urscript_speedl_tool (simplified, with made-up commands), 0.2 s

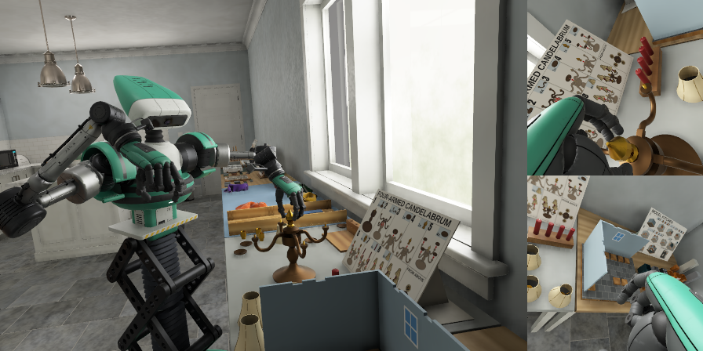R -245 154 747, 0 100 1, 93 1 -38, 40, tips 15 9 117, 15 85 118, 6 43 74, -10 40 66, -22 39 59. L 62 319 1108, -1 100 0, -75 0 66, 35, tips 15 -22 124, 23 -72 126, 6 -72 125, -10 -40 66, -21 -39 59. Base. Camera 538, -1 16 99, 100 8 0

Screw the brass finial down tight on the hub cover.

right: speedl(in_tool([0.000, 0.000, 0.000, 0.00, 0.00, 0.00]), a=5)
right: rq_move(147)
right: set_thumb([0.000, 0.000, 0.000])
right: set_index([0.000, 0.000, 0.000])
right: set_middle([0.000, 0.000, 0.000])
right: set_ring([0.000, 0.000, 0.000])
right: set_little([0.000, 0.000, 0.000])
left: speedl(in_tool([-0.002, 0.000, 0.001, 0.01, -0.01, -1.80]), a=5)
left: rq_move(161)
left: set_thumb([0.000, 0.000, 0.000])
left: set_index([0.000, 0.000, 0.000])
left: set_middle([0.000, 0.000, 0.000])
left: set_ring([0.000, 0.000, 0.000])
left: set_little([0.000, 0.000, 0.000])
set_base([0.000, 0.000, 0.00])
